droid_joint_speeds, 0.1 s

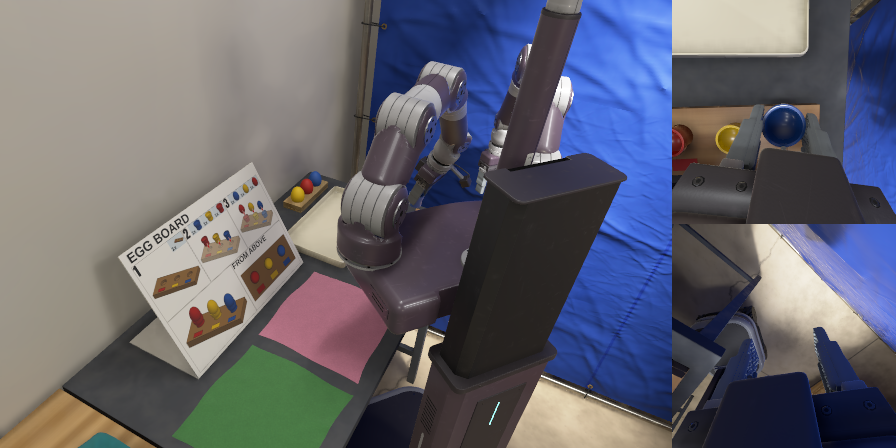R joints 35 37 34 78 0 31 -35, 408 -433 70, -1 0 -100, 1 -100 0, 62. L joints -55 37 34 71 -33 40 109, 388 -148 110, 31 16 -94, 47 -88 0, 43. Torso joints 740. Base. Camera -586 575 864, 73 -35 -59, -40 -92 5

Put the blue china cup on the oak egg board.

[-0.01, -0.01, 0.00, 0.01, 0.00, 0.00, 0.01, 0.34, -0.08, 0.33, -0.01, -0.25, -0.03, -0.04, 0.12, 0.65, 0.000, 0.000, 0.000, 0.00]
